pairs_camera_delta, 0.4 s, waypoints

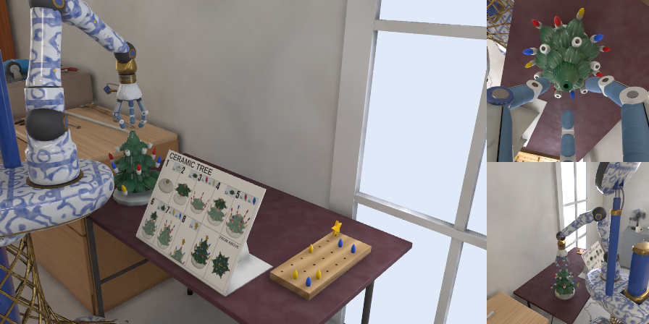R -405 -142 1651, 0 93 37, 76 -24 60, 52, tips 0 -34 147, 30 17 147, -29 17 146. Base. Camera 1514, 1 -93 -37

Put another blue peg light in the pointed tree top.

position x=+0 y=-18 z=-7 grip=-1 thumb thumb_x=+0 thumb_y=+0 thumb_z=+0 index index_x=+0 index_y=+0 index_z=+0 middle middle_x=+0 middle_y=+0 middle_z=+0 | base forward=+0 left=+0 turn_left=+0.0
